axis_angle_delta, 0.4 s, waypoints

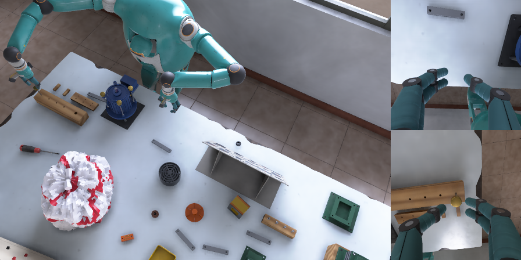R 555 -421 158, -1 -1 -100, -7 -100 1, 35, tips 0 -27 145, 12 26 147, -12 26 146. L 319 264 152, 1 -1 -100, 0 -100 1, 29, tips 0 24 145, 12 -23 146, -12 -23 146. Base. Camera 1022 740 1529, -42 -19 -89, -48 88 4

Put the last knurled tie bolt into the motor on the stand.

right position: 0.0 0.1 -2.6; rotation: 1.00 0.00 0.00 0.5; gripper: 3.5; thumb: 0.0 0.1 0.0; index: 0.0 -0.1 0.0; middle: 0.0 -0.1 0.0
left position: 0.0 0.0 0.0; gripper: 3.0; thumb: 0.0 0.0 0.0; index: 0.0 0.0 0.0; middle: 0.0 0.0 0.0
base: 0.0 0.0 0.0
